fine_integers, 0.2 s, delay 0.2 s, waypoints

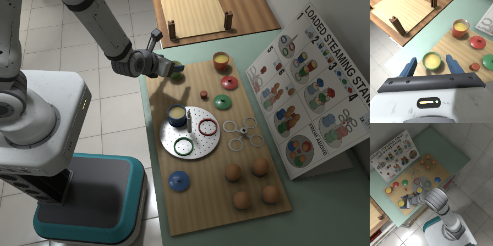R 447 263 87, 38 65 -66, 87 -50 0, 76. Camera 581 -386 770, -8 52 -85, 100 9 -4
44718,26261,8723,-21996,-12736,-9942,7648

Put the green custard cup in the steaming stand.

45190,27162,6210,-22000,-12738,-9927,7648
